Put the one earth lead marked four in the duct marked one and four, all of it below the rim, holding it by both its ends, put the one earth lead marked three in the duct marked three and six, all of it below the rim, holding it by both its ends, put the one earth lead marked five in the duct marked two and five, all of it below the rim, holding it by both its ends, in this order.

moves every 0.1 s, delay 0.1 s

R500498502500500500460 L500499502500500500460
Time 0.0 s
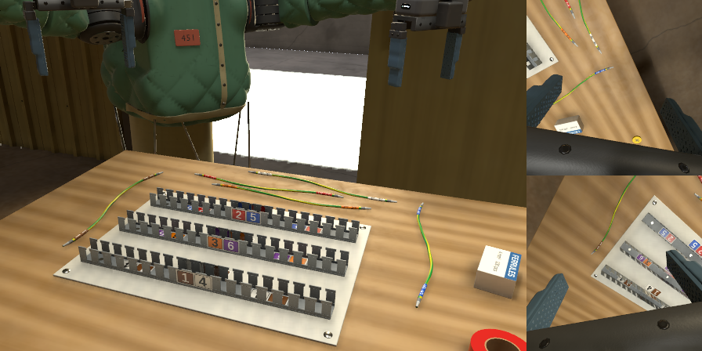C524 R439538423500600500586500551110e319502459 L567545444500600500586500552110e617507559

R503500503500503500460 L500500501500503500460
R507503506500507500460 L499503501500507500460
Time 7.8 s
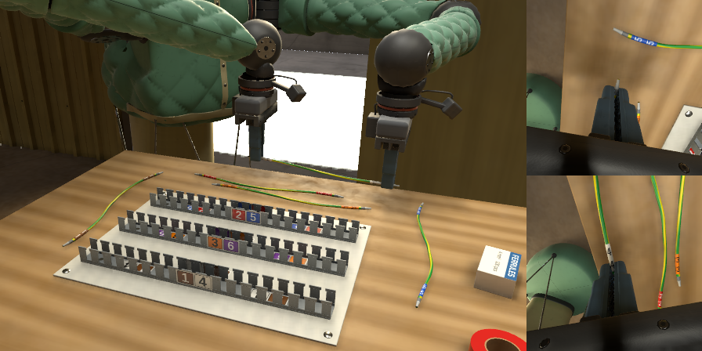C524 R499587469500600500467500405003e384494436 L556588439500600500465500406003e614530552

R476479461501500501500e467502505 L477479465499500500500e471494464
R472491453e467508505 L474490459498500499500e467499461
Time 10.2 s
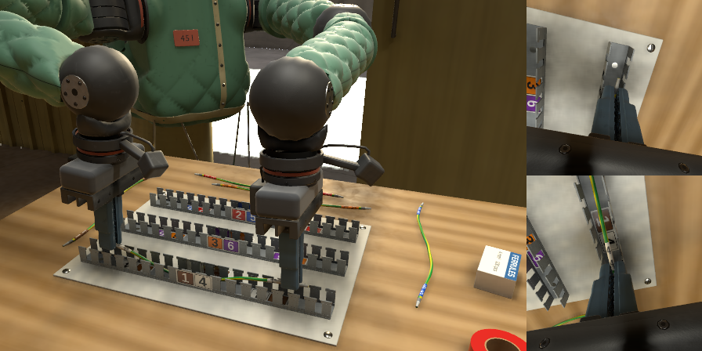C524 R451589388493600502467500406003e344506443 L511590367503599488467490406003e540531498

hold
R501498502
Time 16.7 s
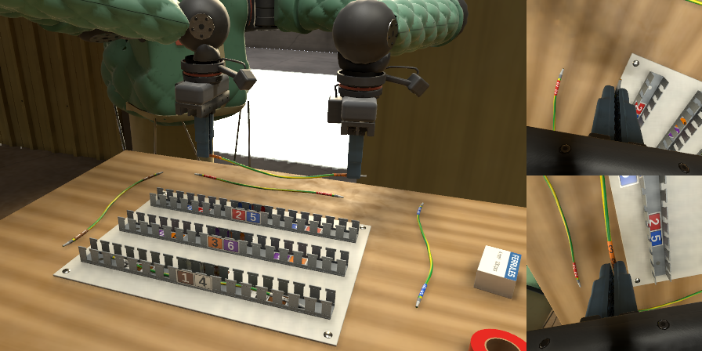C524 R476578441498600501468500405003e353496442 L537578420502600500481500402003e597525531

R476497457500500502500e489508502 L477498457499505498500e451502463
R476497457500500502500e492508501 L476498457498505498500e447503463
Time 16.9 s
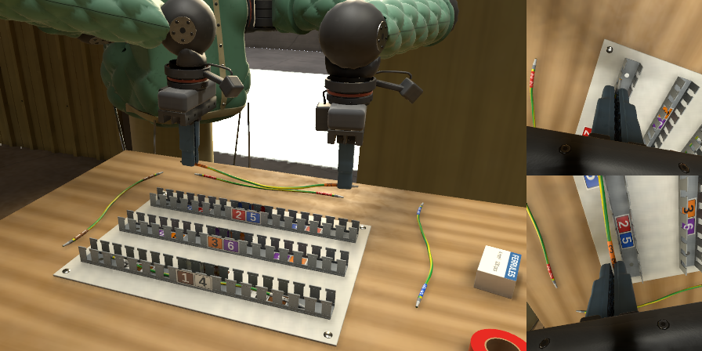C524 R471578432497600502468500405003e349497443 L532578410503600500477500403003e589524524

R476501459500500502500e494509500 L477502459498506498500e446505466
R478507463500500502500e497510499 L479508462499505498500
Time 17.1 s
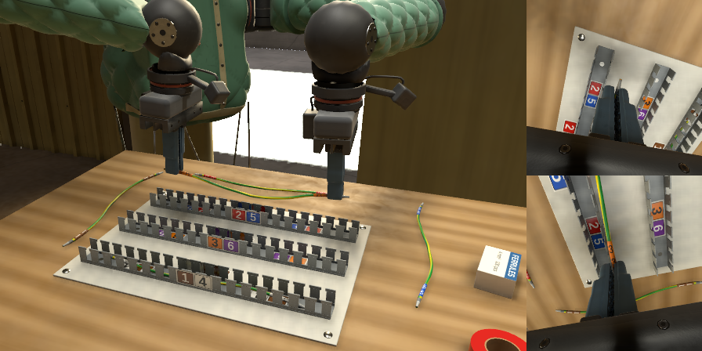C524 R466578422495600502468501405003e346499444 L527578401504600499473501404003e579524517

R484515473e501511497 L485515472499504498500
R492522486499500501500e506511495 L493522486
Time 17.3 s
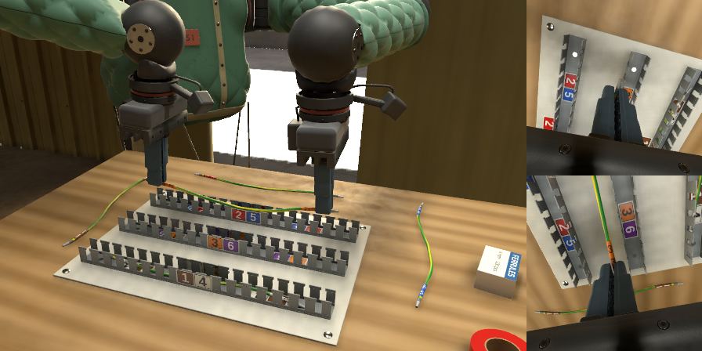C524 R461579414494600503468501405003e344500445 L522580392506600499469501405003e569524510

R499522496 L499523497
R503516500 L500517502
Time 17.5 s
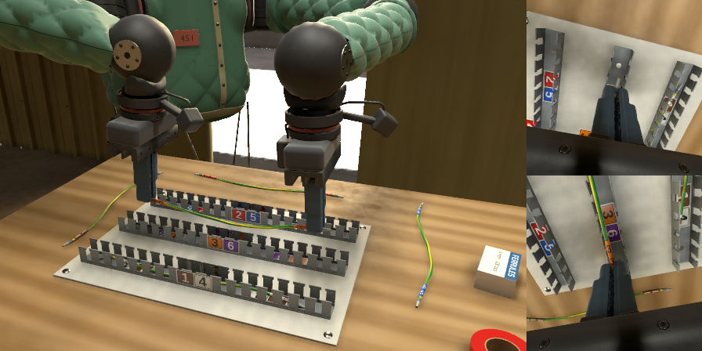C524 R459584410493600503468500405003e344502444 L520584388507600499468501405003e565526508

R502508500 L498509503
R500503501
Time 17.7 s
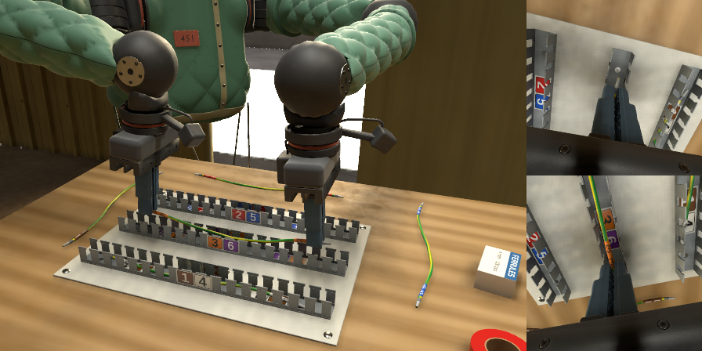C524 R459588410493600502468500405003e345503444 L520589388507600498468500405003e565529508

L498500501
L499498501
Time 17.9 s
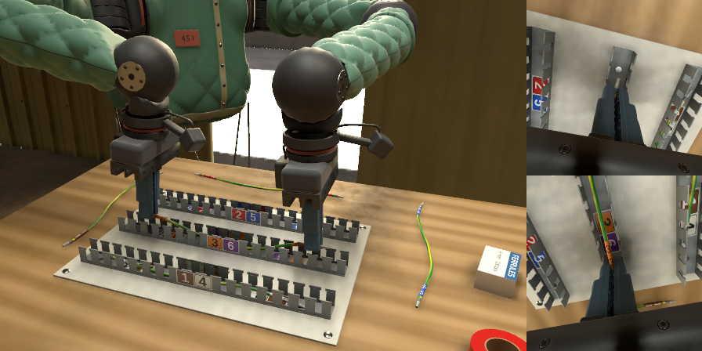C524 R459590409493600502468500405003e345504444 L520590388507600498468500405003e565530507

hold
hold
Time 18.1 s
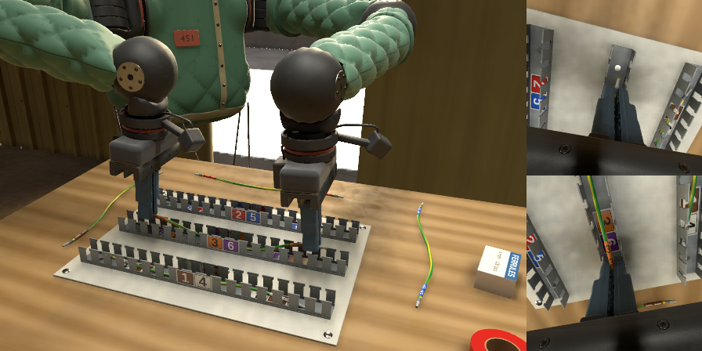C524 R459590409493600502468500405003e345504444 L519590388507600498468500405003e565530507

hold
R502498501 L501498503
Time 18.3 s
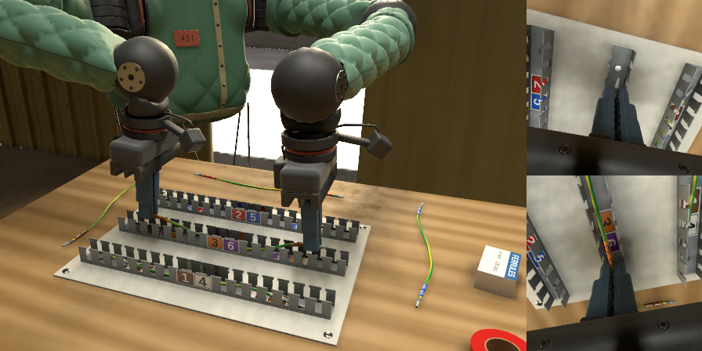C524 R459590409493600502468500405003e345504443 L520590388507600498468500405003e565530507

hold
L501498502
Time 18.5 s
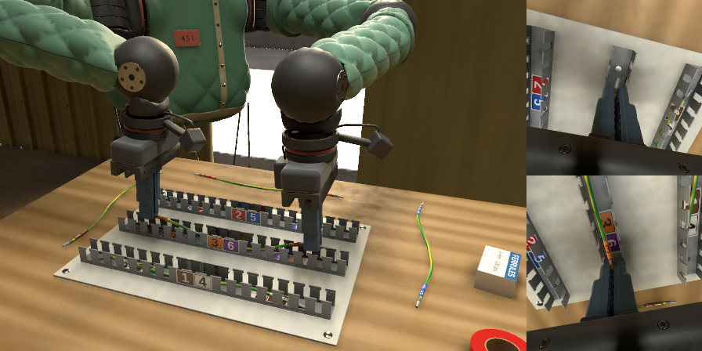C524 R460590409493600502468500405003e345504443 L520590389507600498468500405003e565530508

hold
hold
R501498502500500500537 L500498502500500500537
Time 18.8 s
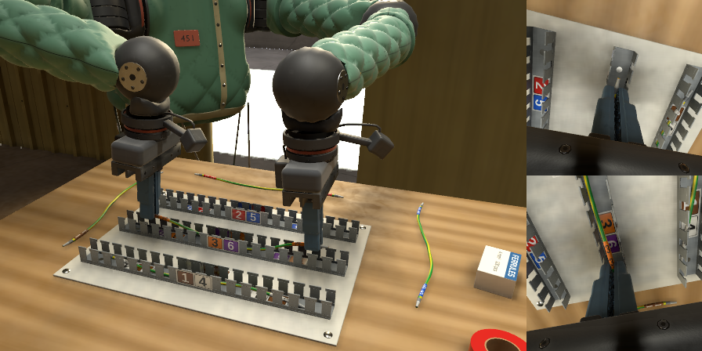C524 R460590409493600502468500405003e345504443 L520590389507600498468500405003e565530508

hold
hold
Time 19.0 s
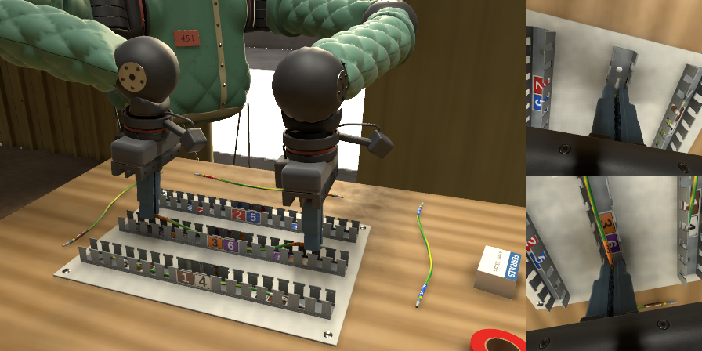C524 R460590409493600502468500405005e345504443 L520590389507600498468500405003e565530508

hold
hold
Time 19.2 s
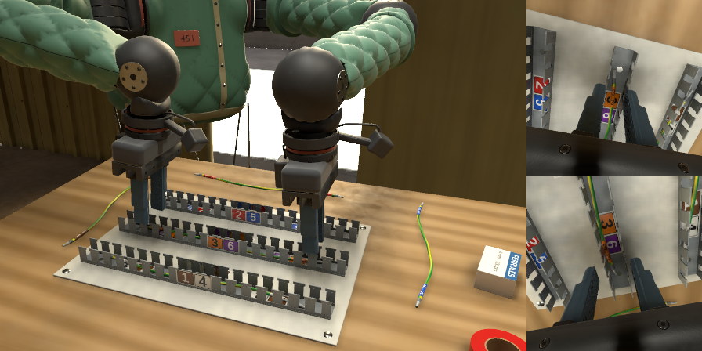C524 R460590410493600502468500405040e345504443 L520590389507600498468500405040e565530508

hold
R500497501 L501497502
R504488499500498500500 L506487504499497500500
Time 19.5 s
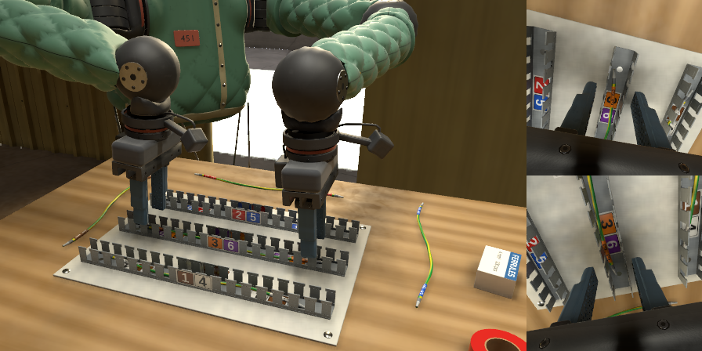C524 R460590410493600502468500405040e345504443 L520590389507600498468500405040e565530508

R509479497500495500500 L513477507499493501500
R518479493500490499500 L523476512499488501500e511493506
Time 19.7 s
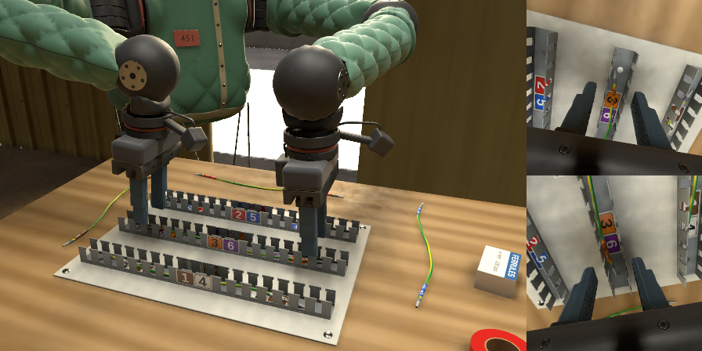C524 R461587409493600502470500405040e347503443 L521587389507600498471500404040e568528509

R524485489501486499500 L530485516499485501500e517496510
R527492485501483499500e533500488 L534494519499482501500e523502512
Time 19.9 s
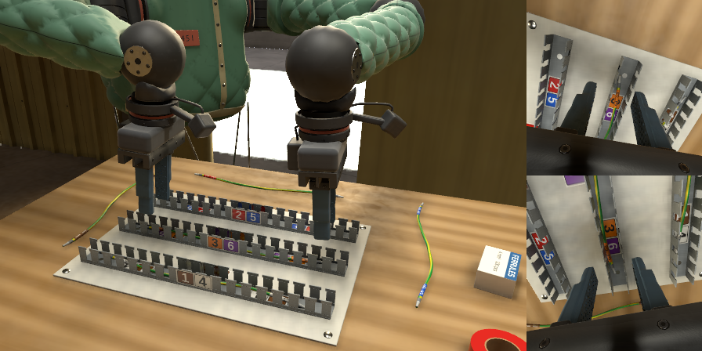C524 R464584408494600502475500403040e348502442 L525583391506600498477499403040e570526511

R529498482500482499500e535503487 L535500522500481502500e523508516
R531499480500483499500e537503487 L533500524500481502500e526507515
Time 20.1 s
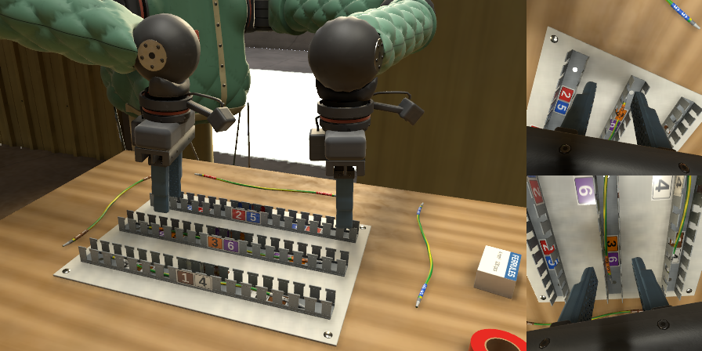C524 R471582403494600502491501400040e357501439 L534582396506600498494498400040e580526517

R532501479500483499500e540506487 L532501526499482501500e525507518
R534500477500482499500e543508487 L529500528499482501500e525507519
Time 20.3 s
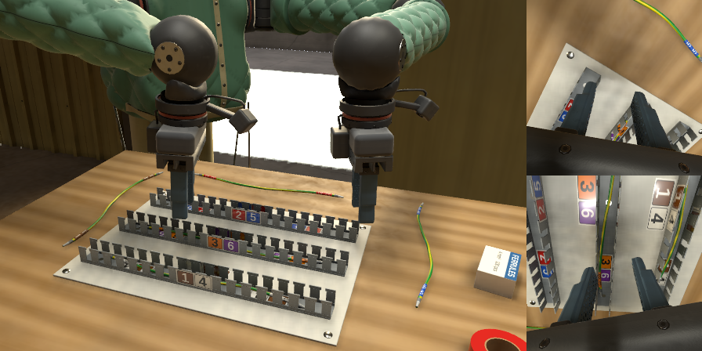C524 R476582400495600502500502400040e361501438 L539582400505600498504498400040e584526520

R537500476500482499500e545509488 L528500529500481501500e524508519
R540500475500482498500e551509488 L525501530500481502500e523508519
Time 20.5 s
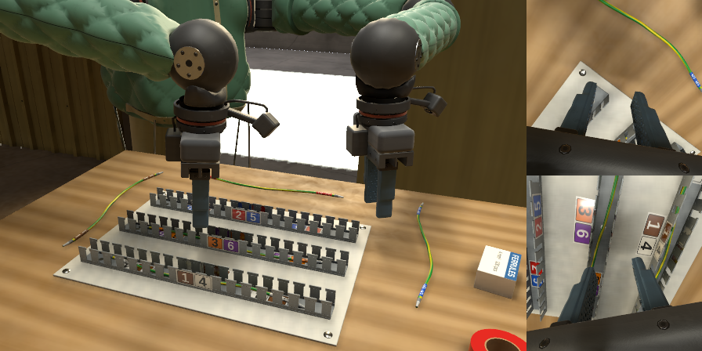C524 R483583395495600501513502401040e368502436 L545583405505600498517497401040e591526525

R543501475500482498500 L523502530500481502500
R545501476500483499500 L519501528500481501500
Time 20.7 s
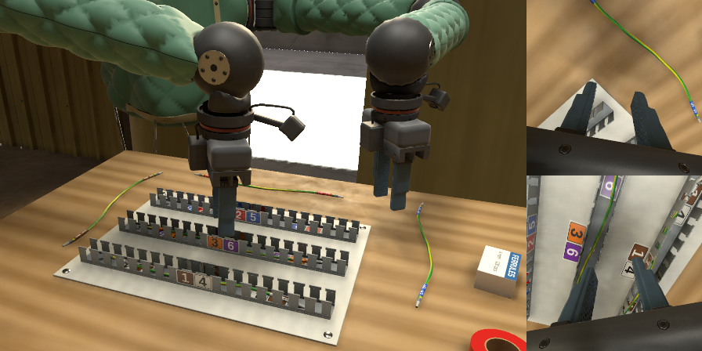C524 R492583389496600501526503404040e377502434 L551584412504600498531497405040e597527531

R548501477500482499500 L517500527500481501500
R550500479499482499500 L515501525500481501500
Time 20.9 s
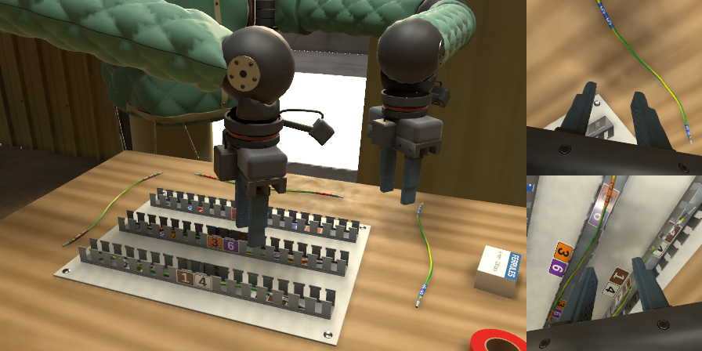C524 R501584384496600502538503408040e387504433 L555584417503600498544497410040e602528536

R550501482499482499500 L515501523500481501500
R551501485499482498500 L513501520500481502500e510504511
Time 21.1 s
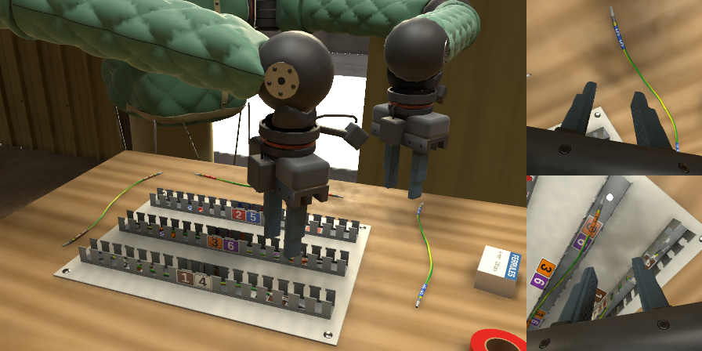C524 R511584380497600501550503414040e399506432 L558585422503600499556497417040e606529541

R550501488499483498500 L513500516500482502500e507503508
R551500490499483499500 L514500514501481501500
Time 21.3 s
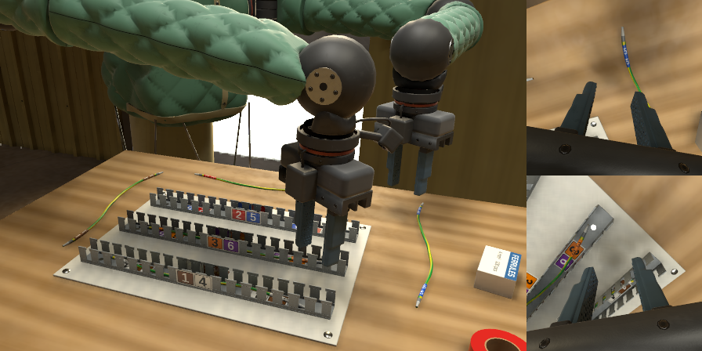C524 R522585376498600501561502421040e410509432 L561585427502600499567498426040e609529545

R548500493499483499500 L514501513501482501500
R544500495499484499500 L515501510500483501500
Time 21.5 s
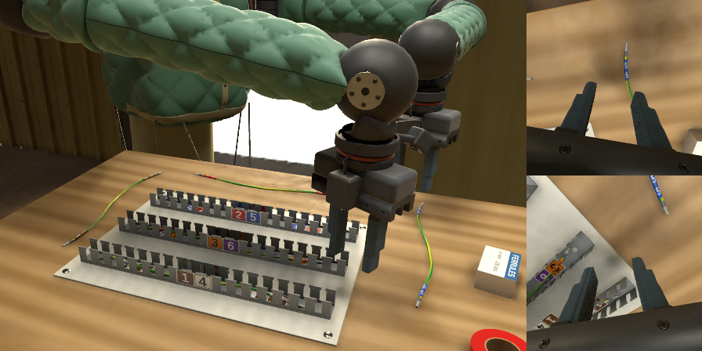C524 R533585374498600501571502429040e422512433 L564585429501600499577499436040e611529548

R538500497499486499500 L514500508500484501500
R529499498499489499500 L511500506500488501500
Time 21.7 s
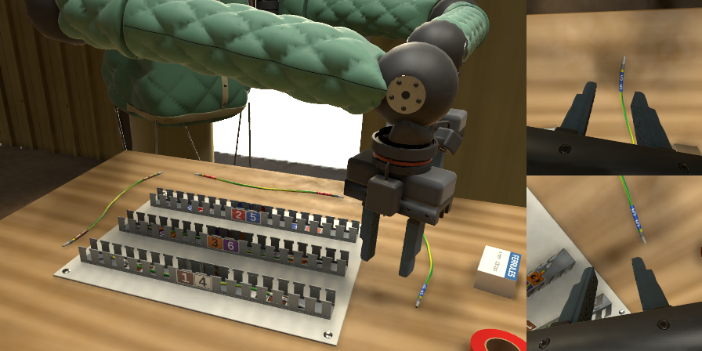C524 R545586372499600501580501441040e437515436 L568586432500600500586500449040e614530551

R518500498499492499500 L507499505500492500500
R509499498 L503498503
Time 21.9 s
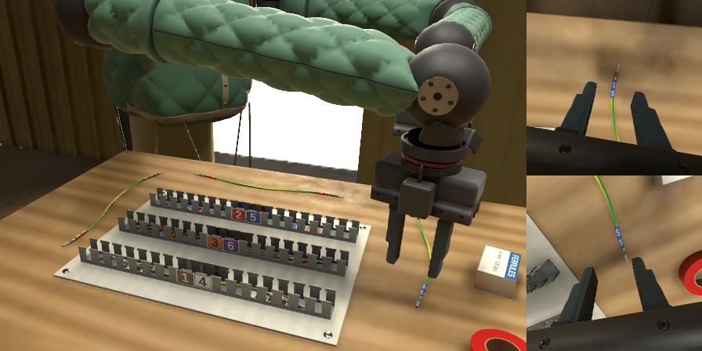C524 R550586372499600501584501446040e440516437 L570586433500600500589500455040e615530552

hold
L499498501500500500500
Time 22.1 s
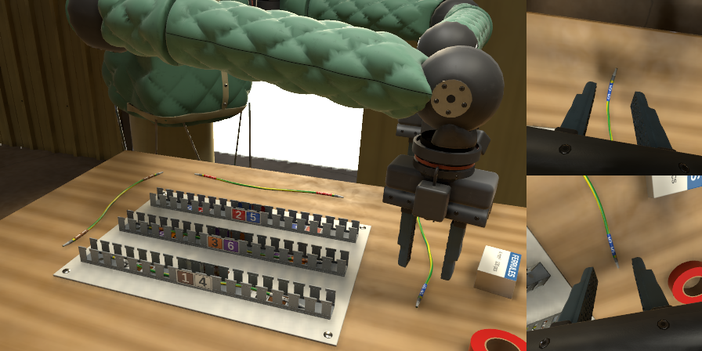C524 R552587371500600500586500449040e444517438 L571587434500600500591500458040e615530553

hold
hold
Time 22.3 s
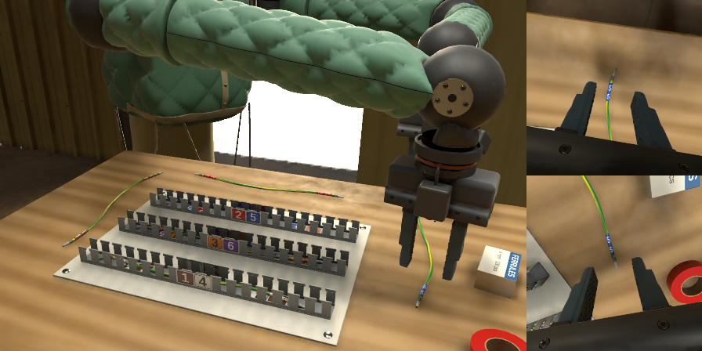C524 R552586371500600500586500449040e444517438 L571586434500600500591500458040e615530553

R499499501
L498499500
L497499499
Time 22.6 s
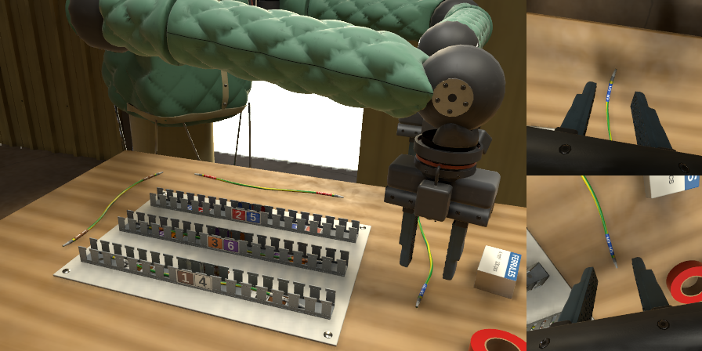C524 R552586371500600500586500449040e444517438 L571586434500600500591500458040e615530553

L497498499
hold
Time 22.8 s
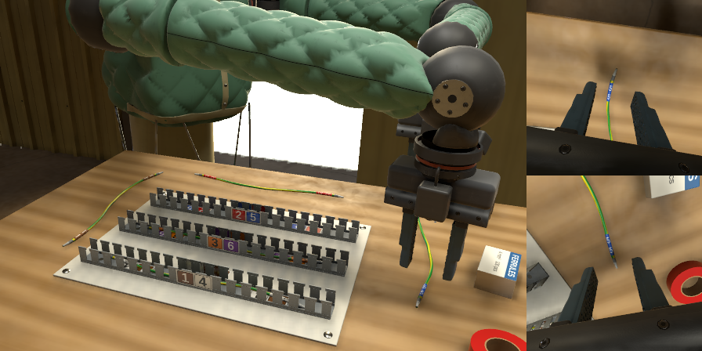C524 R552587371500600500586500448040e444517438 L571587433500600500591500458040e615530553

hold
hold
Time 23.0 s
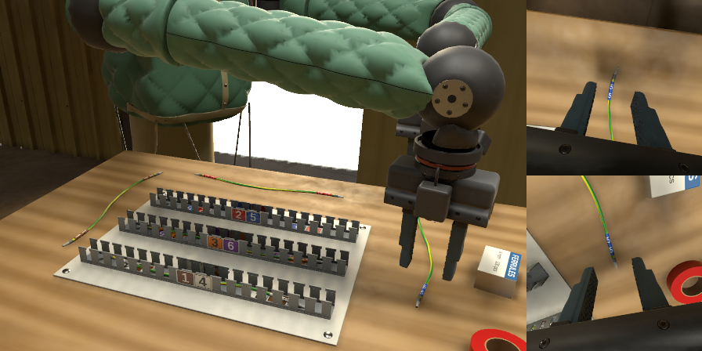C524 R552587371500600500586500448040e444517438 L571586433500600500591500458040e615530552

R498507501500499500482 L498508500500498500482
R497516501 L497517500500497500500
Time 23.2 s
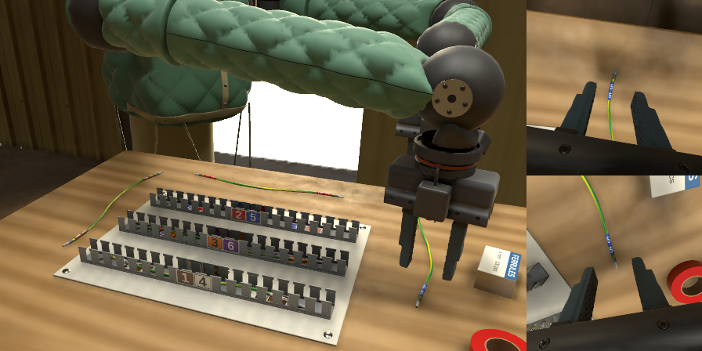C524 R552587371500600500586500449040e444517438 L571587433500600500591500458040e615530552

R497522501500499500500 L497522500500497500500e495513494
R497521501500499500500 L498521500500498500500
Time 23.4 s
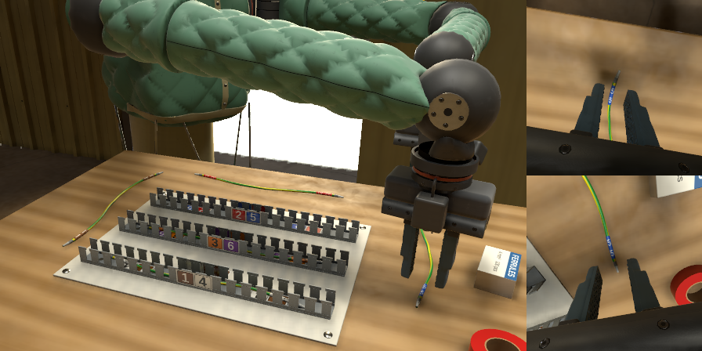C524 R552591371500600500586500449022e444519438 L570591433500600500592500460022e615532552

R498516501 L499516501
R498510501 L499511501500499499500
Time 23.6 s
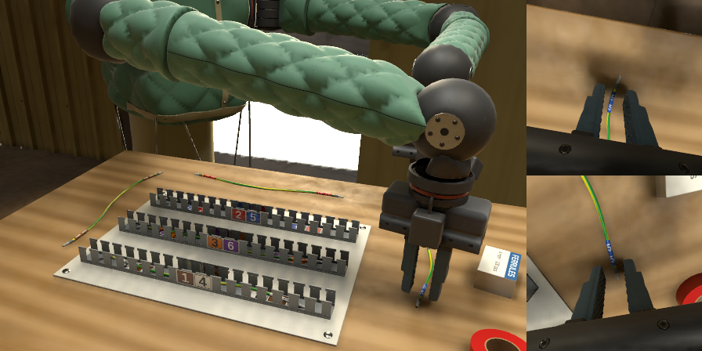C524 R552596371500600500587500450022e444521438 L570596433500600500592500461022e614534552

L499503501
L499500501500500500500
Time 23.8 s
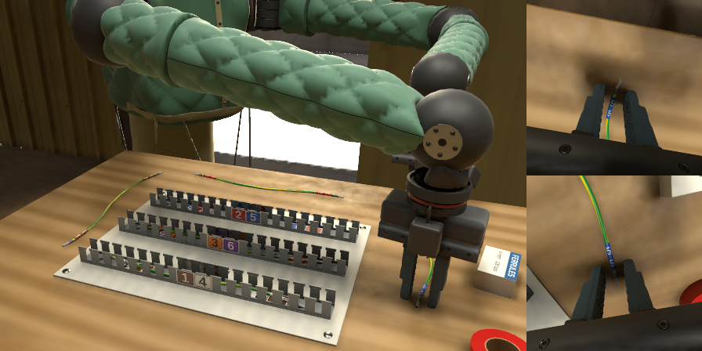C524 R552597371500600500587500450022e444522438 L570598433500600500593500462022e614535552

R499500501 L499500501
hold
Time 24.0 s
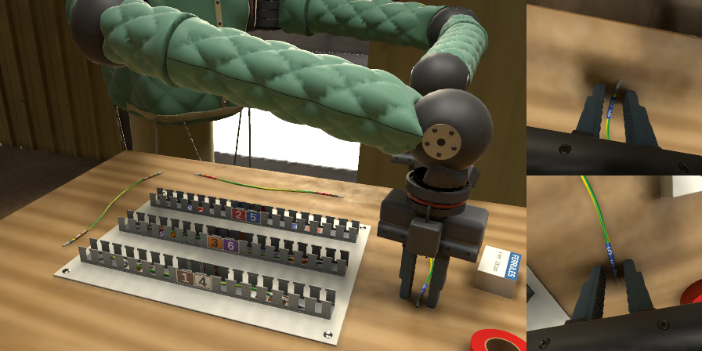C524 R551598371500600500587500450022e444522438 L570598433500600500592500462022e614535552

R499500501500500500478 L499500501500500500478
hold
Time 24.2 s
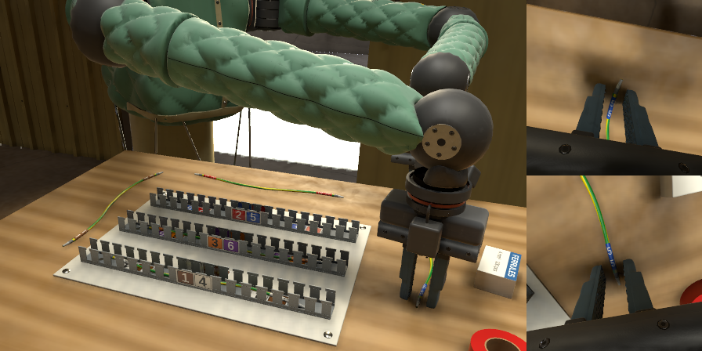C524 R551598371500600500587500450022e444522438 L570598433500600500592500462022e614535552

hold
hold
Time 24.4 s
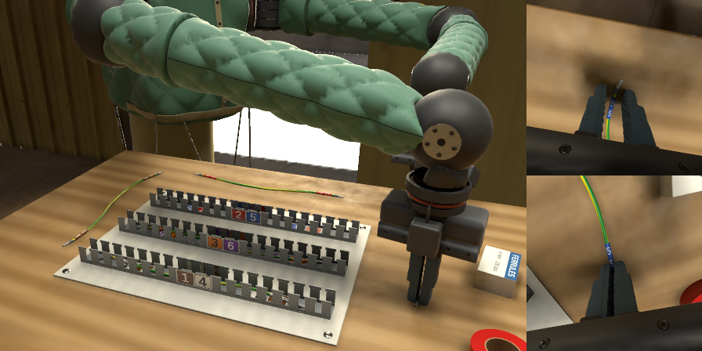C524 R551598371500600500587500450003e444522438 L570598433500600500592500462008e614535552

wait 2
R499498501 L499498501
R499489501 L499490501
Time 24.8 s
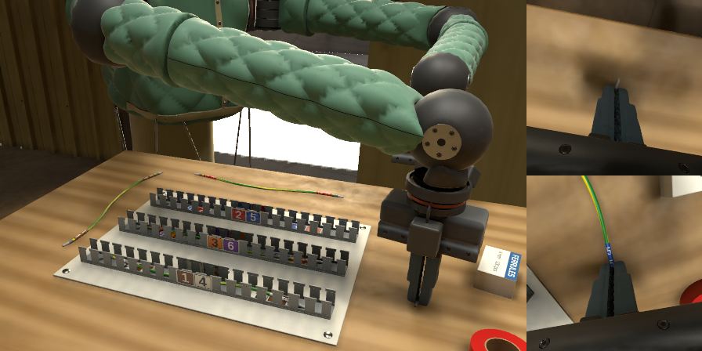C524 R551598371500600500587500450003e444522438 L570598433500600500592500462003e614535552

R499478501 L498478501
R497464502 L498464501
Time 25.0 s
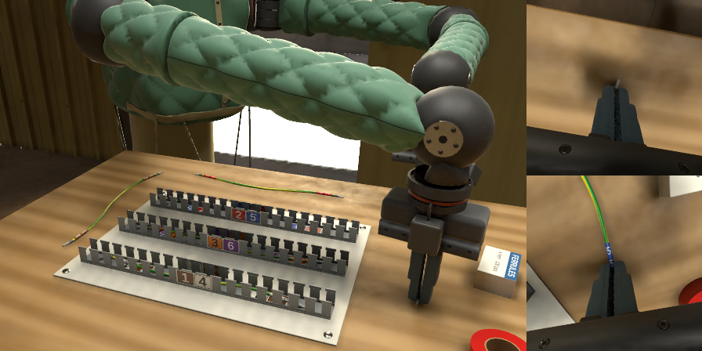C524 R552596371500600500587500450003e444522438 L570596433500600500592500462003e614535552

R493456503500502500500 L498457501500502500500e496483493
R480461507500507500500e489483499 L496461501500507499500
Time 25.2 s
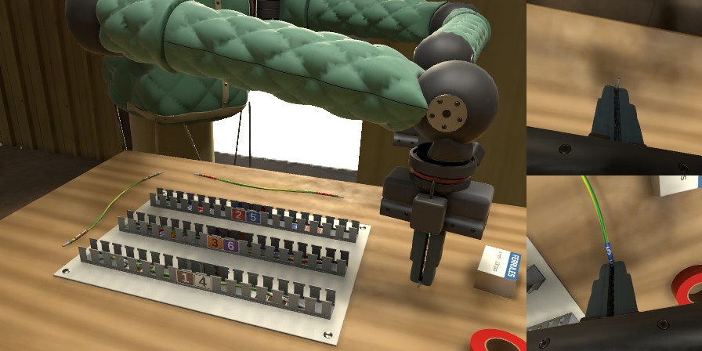C524 R551588371500600500586500450003e443518438 L570588433500600500592500462003e615532552

R466471512500512500500 L494471500500513499500
R455483515501515500500 L492483498500517499500
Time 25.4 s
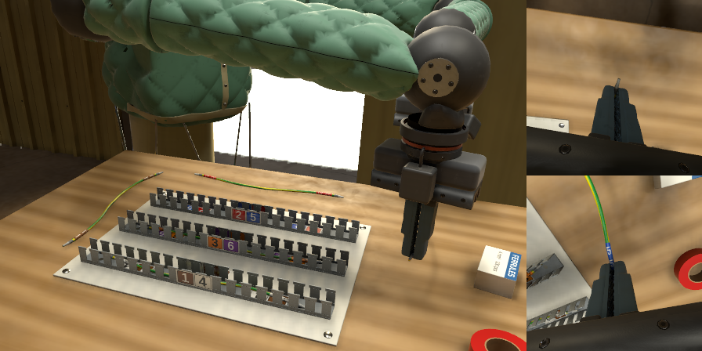C524 R546580373500600499583500444003e438513437 L569581433501600500590499456003e614527552

R452494519501516501500 L491493497500518499500
R453499521501517501500 L491499496500518499500
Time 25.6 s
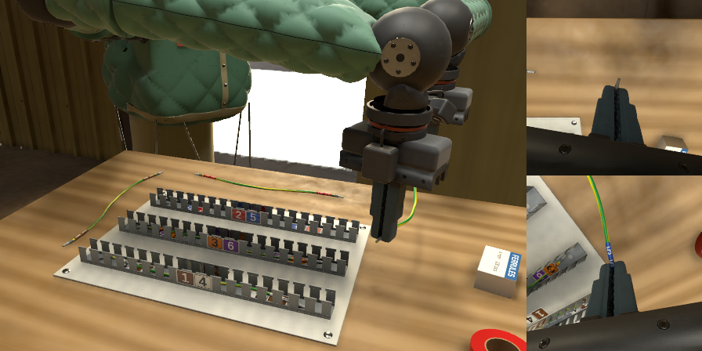C524 R537578376500600500576500435003e426508435 L567578432501600500583499444003e614526551

R455499522501517501500 L491500496500518499500
R454499524501518501500 L489499495500519499500
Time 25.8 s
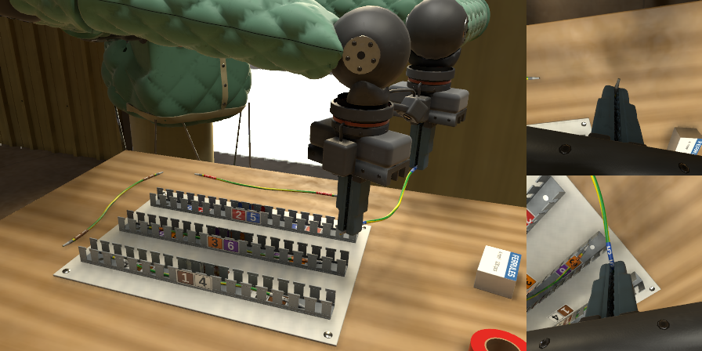C524 R527578380499600500568500427003e415506433 L566578431502600500575498434003e613526550

R455499526501518502500e463497499 L487498494500519499500
R458498526501517502500e466496501 L486498492500519499500
